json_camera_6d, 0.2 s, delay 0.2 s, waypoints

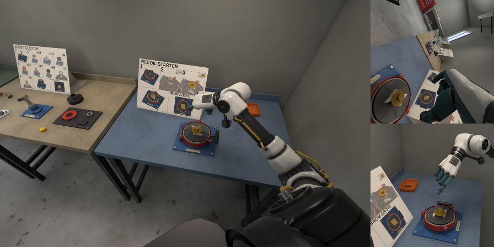R 60 -56 732, -7 24 97, -98 -20 -2, 55, tips 15 -1 124, 15 94 126, 6 44 74, -10 40 66, -21 39 59. Base. Camera 690, 0 -69 -72
{"arm": {"position": [0.060, -0.056, 0.732], "rotation": [-0.187, 0.950, -0.252, -0.980, -0.198, -0.019], "gripper": 0.055, "thumb": [0.015, -0.001, 0.124], "index": [0.015, 0.094, 0.126], "middle": [0.006, 0.044, 0.074], "ring": [-0.010, 0.040, 0.066], "little": [-0.021, 0.039, 0.059]}, "base": [0.000, 0.000, 0.000]}

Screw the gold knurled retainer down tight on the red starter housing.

{"done": true}
